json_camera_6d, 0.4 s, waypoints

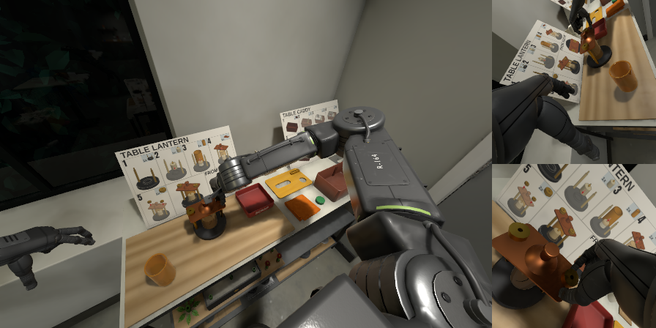R -92 118 566, 0 78 63, -58 -51 64, 19, tips 13 18 104, 13 61 105, 6 37 62, -9 34 55, -18 33 47. L -393 206 352, 0 77 64, -49 56 -67, 81, tips 13 11 103, 20 -89 104, 5 -90 105, -9 -34 55, -18 -33 50. Base. Camera 591, 0 -77 -64
{"right": {"position": [-0.092, 0.118, 0.566], "rotation": [-0.816, 0.365, -0.448, -0.578, -0.511, 0.636], "gripper": 0.019, "thumb": [0.013, 0.018, 0.104], "index": [0.013, 0.061, 0.105], "middle": [0.006, 0.037, 0.062], "ring": [-0.009, 0.034, 0.055], "little": [-0.018, 0.033, 0.047]}, "left": {"position": [-0.393, 0.206, 0.352], "rotation": [0.873, 0.312, -0.374, -0.487, 0.558, -0.672], "gripper": 0.081, "thumb": [0.013, 0.011, 0.103], "index": [0.020, -0.089, 0.104], "middle": [0.005, -0.090, 0.105], "ring": [-0.009, -0.034, 0.055], "little": [-0.018, -0.033, 0.050]}, "base": [0.000, 0.000, 0.000]}

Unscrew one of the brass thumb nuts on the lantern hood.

{"right": {"position": [-0.096, 0.119, 0.567], "rotation": [-0.977, -0.143, 0.157, 0.212, -0.617, 0.758], "gripper": 0.019, "thumb": [0.013, 0.018, 0.104], "index": [0.013, 0.061, 0.105], "middle": [0.006, 0.037, 0.062], "ring": [-0.009, 0.034, 0.055], "little": [-0.018, 0.033, 0.049]}, "left": {"position": [-0.394, 0.207, 0.352], "rotation": [0.873, 0.311, -0.375, -0.487, 0.559, -0.671], "gripper": 0.081, "thumb": [0.013, 0.010, 0.103], "index": [0.020, -0.089, 0.104], "middle": [0.005, -0.090, 0.105], "ring": [-0.009, -0.034, 0.055], "little": [-0.018, -0.033, 0.050]}, "base": [0.000, 0.000, 0.000]}
